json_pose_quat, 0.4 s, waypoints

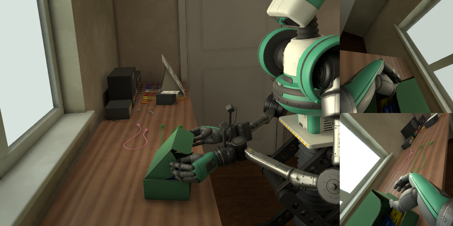R 427 -134 881, 93 32 -20, 31 -95 -8, 32, tips 15 23 124, 21 70 125, 4 70 125, -13 70 122, -28 72 110. L 486 101 887, 90 -41 -16, -37 -91 20, 0, tips 15 -35 124, 21 -48 125, 4 -51 125, -13 -52 122, -27 -49 110. Base. Camera 495 1090 1371, 0 -96 -30, -100 2 -5
{"right": {"position": [0.427, -0.134, 0.881], "rotation": [0.131, -0.769, -0.095, -0.618], "gripper": 0.032, "thumb": [0.015, 0.023, 0.124], "index": [0.021, 0.070, 0.125], "middle": [0.004, 0.070, 0.125], "ring": [-0.013, 0.070, 0.122], "little": [-0.028, 0.072, 0.110]}, "left": {"position": [0.486, 0.101, 0.887], "rotation": [0.201, 0.757, -0.083, 0.616], "gripper": 0.000, "thumb": [0.015, -0.035, 0.124], "index": [0.021, -0.048, 0.125], "middle": [0.004, -0.051, 0.125], "ring": [-0.013, -0.052, 0.122], "little": [-0.027, -0.049, 0.110]}, "base": [0.000, 0.000, 0.000]}

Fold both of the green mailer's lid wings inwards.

{"right": {"position": [0.410, -0.160, 0.884], "rotation": [0.168, -0.799, -0.055, -0.574], "gripper": 0.058, "thumb": [0.015, 0.009, 0.124], "index": [0.021, 0.085, 0.125], "middle": [0.004, 0.085, 0.125], "ring": [-0.013, 0.084, 0.122], "little": [-0.027, 0.084, 0.110]}, "left": {"position": [0.486, 0.101, 0.886], "rotation": [0.203, 0.757, -0.082, 0.616], "thumb": [0.018, -0.049, 0.120], "index": [0.021, -0.045, 0.124], "middle": [0.004, -0.047, 0.123], "ring": [-0.013, -0.050, 0.121]}}
